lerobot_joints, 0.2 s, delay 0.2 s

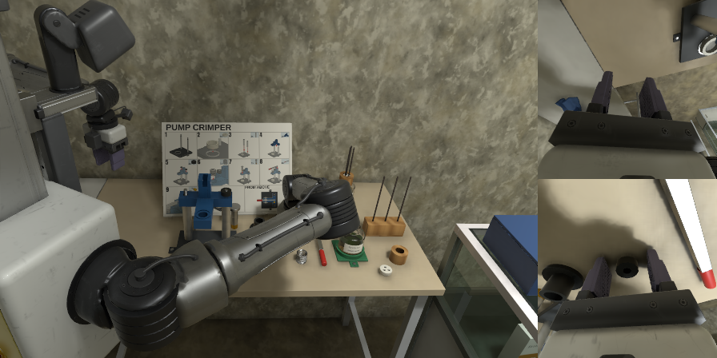R joints 95 29 -122 73 104 -63 38, 629 -237 15, 0 0 -100, 0 -100 0, 54. L joints 132 48 -117 128 115 -79 72, 382 200 259, 0 0 -100, 1 -100 0, 42. Torso joints 255. Base. Camera -232 -535 763, 78 35 -52, 44 -90 6
{"right_j1.pos": 95.2, "right_j2.pos": 29.5, "right_j3.pos": -122.4, "right_j4.pos": 72.6, "right_j5.pos": 104.5, "right_j6.pos": -63.3, "right_j7.pos": 38.3, "right_grip.pos": 57, "left_j1.pos": 131.5, "left_j2.pos": 48.1, "left_j3.pos": -116.9, "left_j4.pos": 128.3, "left_j5.pos": 114.7, "left_j6.pos": -78.9, "left_j7.pos": 71.8, "left_grip.pos": 44, "t1.pos": 255.5, "forward.pos": 0.0, "left.pos": 0.0, "turn_left.pos": 0.0}

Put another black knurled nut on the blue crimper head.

{"right_j1.pos": 95.2, "right_j2.pos": 29.5, "right_j3.pos": -122.4, "right_j4.pos": 72.6, "right_j5.pos": 104.5, "right_j6.pos": -63.3, "right_j7.pos": 38.3, "right_grip.pos": 3, "left_j1.pos": 131.5, "left_j2.pos": 48.2, "left_j3.pos": -116.9, "left_j4.pos": 128.3, "left_j5.pos": 114.7, "left_j6.pos": -78.9, "left_j7.pos": 71.8, "left_grip.pos": 44, "t1.pos": 255.5, "forward.pos": -0.1, "left.pos": 0.0, "turn_left.pos": 0.0}
